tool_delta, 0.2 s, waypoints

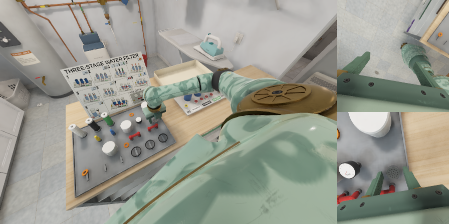R -77 548 368, -6 99 8, 87 2 49, 50. L -527 242 -196, 0 100 0, 73 0 69, 110. Base. Head -43 52. Camera 576, 0 79 61, 100 0 0

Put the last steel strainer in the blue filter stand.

R499501503 L500500500 E500500
